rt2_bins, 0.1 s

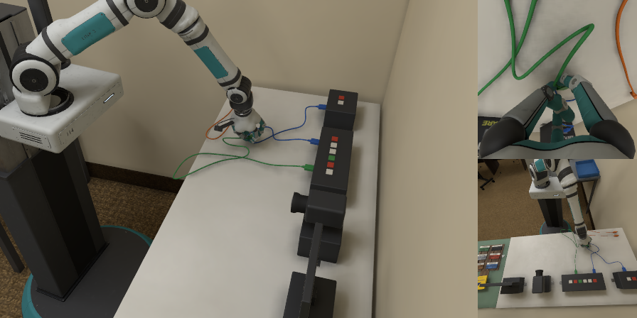R 523 400 33, 4 27 -96, 15 95 28, 48, tips 0 28 100, 8 -2 146, 20 28 147, -20 28 147, -9 -2 146. Base. Camera 950 -763 1012, -28 70 -66, 93 37 0

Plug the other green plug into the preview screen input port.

0 129 126 131 136 127 125 177 128 128 128 128 128 128 128 128 128 128 128 128 128 128 128 128 128 128
